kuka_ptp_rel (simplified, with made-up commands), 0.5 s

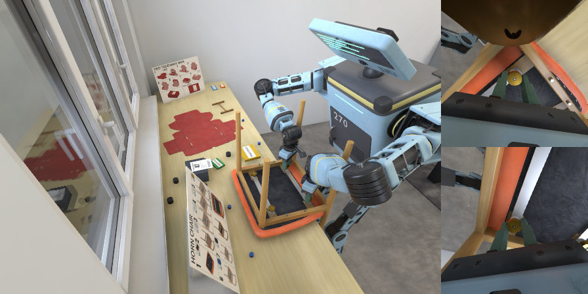R joints 95 31 -111 125 64 -75 -23, 305 -107 73, 0 -1 -100, 84 54 0, 27. L joints 111 25 -128 126 68 -60 -128, 306 117 75, 0 1 -100, 81 58 1, 28. Torso joints 472. Base. Camera 807 709 945, -15 -77 -62, -97 24 -6

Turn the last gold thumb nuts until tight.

R: PTP_REL {A1 -4.24, A2 1.00, A3 4.82, A4 -0.41, A5 -0.56, A6 -3.85, A7 31.99}
R: GRIP(21.1)
L: PTP_REL {A1 4.17, A2 -3.48, A3 -4.73, A4 -0.04, A5 1.07, A6 5.21, A7 -32.32}
L: GRIP(19.3)
